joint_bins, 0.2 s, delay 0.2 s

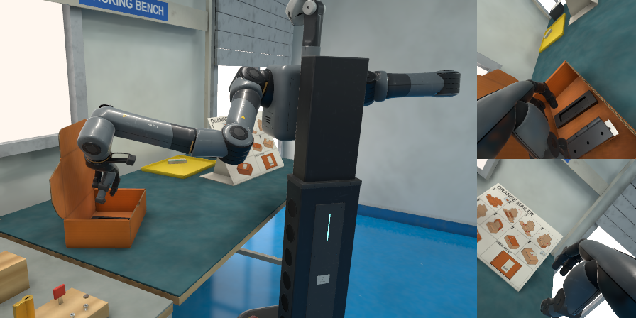R joints -67 79 58 144 124 -27 -39, 397 -269 1062, 29 30 -91, 65 64 42, 52, tips 17 12 124, 27 81 124, 6 81 125, -13 40 67. L joints -54 23 83 89 94 -95 -90, -92 670 928, 3 16 -99, -98 20 0, 33, tips 17 -12 110, 27 -80 111, 6 -44 74, -13 -40 67. Torso joints 689. Base. Camera -1120 601 1299, 93 -28 -24, -28 -96 4

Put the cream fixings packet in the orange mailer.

128 128 128 128 128 128 128 139 128 128 128 128 128 128 128 128 128 128 128 128 132 122 119 155 123 133 155 88 128 128 128 128 128 128 128 128 128 128 128 128 128 128 128 128
